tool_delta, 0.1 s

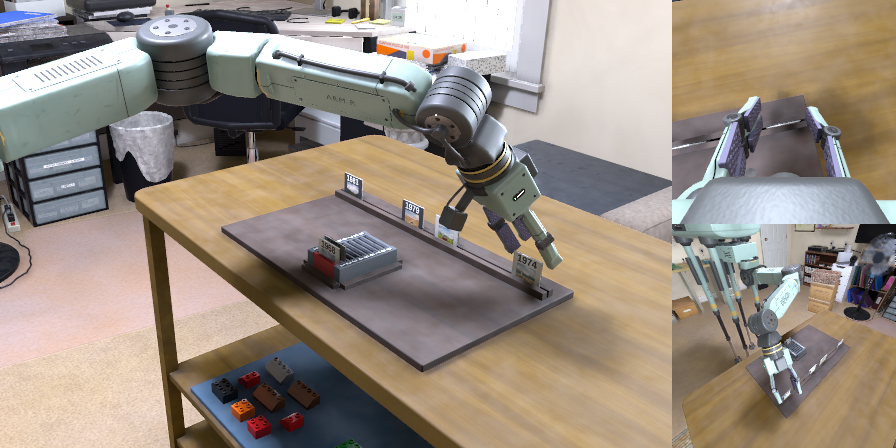R 261 417 844, 52 82 24, 42 0 -91, 58. Camera 491, 0 42 91, 100 0 0

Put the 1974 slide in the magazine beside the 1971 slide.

R496500506
